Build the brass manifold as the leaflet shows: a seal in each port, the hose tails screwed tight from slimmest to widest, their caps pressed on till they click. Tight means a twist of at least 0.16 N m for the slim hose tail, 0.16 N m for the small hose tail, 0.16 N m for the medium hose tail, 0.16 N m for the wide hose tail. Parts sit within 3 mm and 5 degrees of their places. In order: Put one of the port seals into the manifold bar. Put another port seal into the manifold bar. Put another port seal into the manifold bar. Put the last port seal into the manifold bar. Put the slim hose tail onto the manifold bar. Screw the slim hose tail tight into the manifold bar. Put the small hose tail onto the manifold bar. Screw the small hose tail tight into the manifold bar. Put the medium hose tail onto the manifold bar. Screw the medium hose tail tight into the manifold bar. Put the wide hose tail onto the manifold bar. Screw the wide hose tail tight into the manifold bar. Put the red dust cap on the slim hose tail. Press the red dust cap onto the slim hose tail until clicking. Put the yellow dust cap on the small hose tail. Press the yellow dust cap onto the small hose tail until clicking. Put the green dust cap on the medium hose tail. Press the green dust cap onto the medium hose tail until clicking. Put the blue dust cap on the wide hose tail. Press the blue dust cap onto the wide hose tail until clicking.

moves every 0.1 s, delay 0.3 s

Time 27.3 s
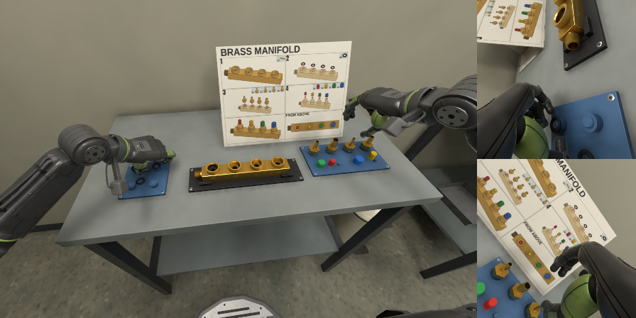C548 R580580353508594533462472588044t515517624i524576625m506577625r490541566l479539560e629570260 L440612345480594529418500443022t517479606i517427608m506457574r490460566l479461559e385589262 E493547

Lt500496500i500505500
Lt500498500i500505500
Li501505500
Lt500498500i501505500
Lt500497500i500505500
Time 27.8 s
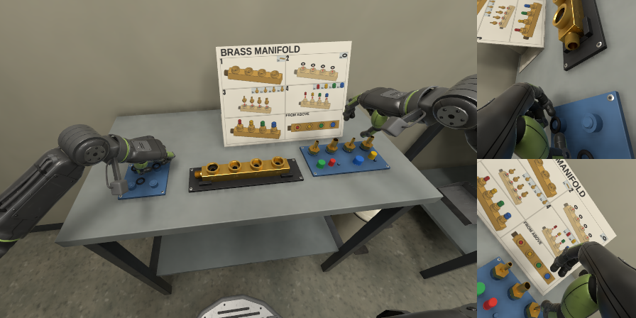C548 R580580353508594533462472588044t515517624i524576625m506577625r490541566l479539560e629570260 L440612345480594529418500443015t517474607i517433608m506457574r490460566l479460559e385589262 E493547

Lt500499499i500502499
Lm500500497r500499498l500500498
Lr500500497
L499498499t500497499i500504498m500500497r500500497l500500497
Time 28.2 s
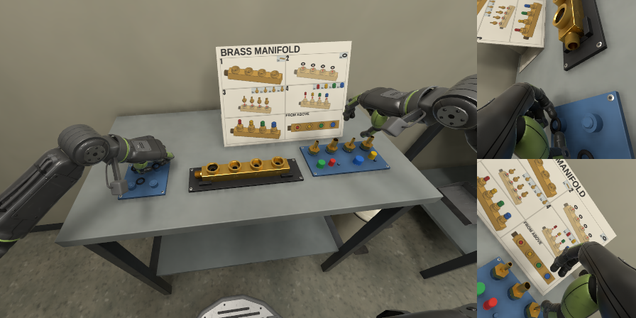C548 R580580353508594533462472588044t515517624i524576625m506577625r490541566l479539560e629570260 L440612345480594529418500443011t517473607i518437609m506457574r490460566l479461559e385589262 E493547

L500492499500501500500m500500497r500500497
L500484499
L503474499500501500500
L508467499500502500500
